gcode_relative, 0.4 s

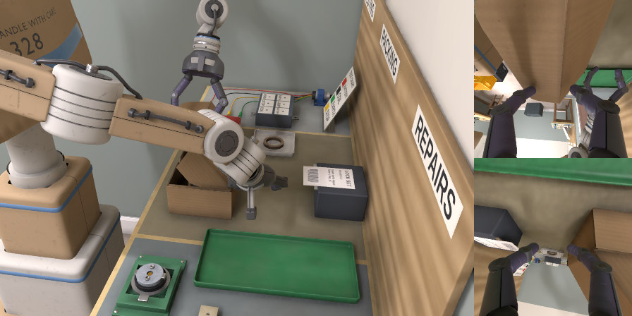R 530 -10 889, 11 67 -74, -99 0 -14, 46, tips 0 -32 146, 0 31 147. L 375 65 1002, -7 -53 -85, 100 -1 -8, 56, tips 0 36 146, 0 -36 147. Base. Camera 585 -768 1463, -12 83 -55, 99 14 1

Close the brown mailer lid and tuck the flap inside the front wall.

T1 G91 G1 X-0.4 Y-0.3 Z0.0 A0.0 B0.2 C0.0 S46.0
T2 G91 G1 X0.1 Y-1.5 Z0.7 A0.0 B0.0 C0.0 S55.6
